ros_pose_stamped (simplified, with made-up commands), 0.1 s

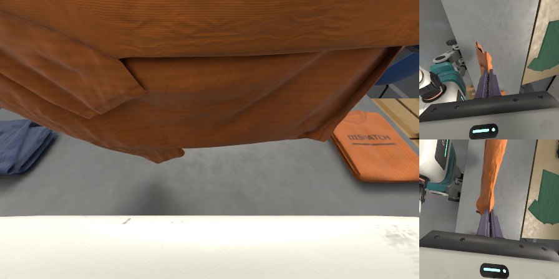R 347 -263 542, 18 31 -93, 98 2 20, 4. L 337 329 542, 20 -30 -93, 98 2 20, 4. Base. Head 0 56. Camera 141 0 518, 56 0 -83, 0 -100 0
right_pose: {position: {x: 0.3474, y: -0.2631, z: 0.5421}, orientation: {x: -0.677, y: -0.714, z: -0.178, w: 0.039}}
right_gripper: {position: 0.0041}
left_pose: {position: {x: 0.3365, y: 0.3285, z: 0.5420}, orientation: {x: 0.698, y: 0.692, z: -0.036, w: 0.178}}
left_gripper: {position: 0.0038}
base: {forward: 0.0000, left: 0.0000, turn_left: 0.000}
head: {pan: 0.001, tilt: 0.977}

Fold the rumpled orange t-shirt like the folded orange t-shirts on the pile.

right_pose: {position: {x: 0.3474, y: -0.2631, z: 0.5371}, orientation: {x: -0.676, y: -0.714, z: -0.178, w: 0.038}}
right_gripper: {position: 0.0009}
left_pose: {position: {x: 0.3364, y: 0.3286, z: 0.5369}, orientation: {x: 0.698, y: 0.692, z: -0.036, w: 0.184}}
left_gripper: {position: 0.0013}
base: {forward: -0.0001, left: 0.0000, turn_left: 0.000}
head: {pan: 0.001, tilt: 0.975}
